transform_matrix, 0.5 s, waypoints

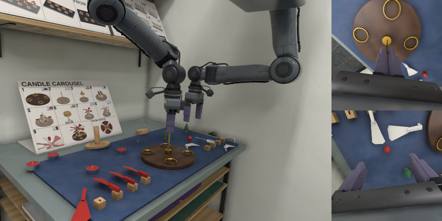R 320 -229 981, 0 0 -100, 0 100 0, 94. L 275 4 976, 0 0 -100, 70 -71 0, 5. Base. Camera -207 644 1203, 61 -77 -19, -77 -63 7
right matrix: -1.000 -0.002 0.002 0.320 -0.002 1.000 0.002 -0.229 -0.002 0.002 -1.000 0.981; gripper: 0.094
left matrix: 0.709 0.705 0.000 0.275 0.705 -0.709 0.001 0.004 0.001 -0.001 -1.000 0.976; gripper: 0.005
base: 0.000 0.000 0.000

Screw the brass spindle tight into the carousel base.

left matrix: 0.988 -0.153 0.000 0.275 -0.153 -0.988 0.000 0.004 0.000 0.000 -1.000 0.974; gripper: 0.000
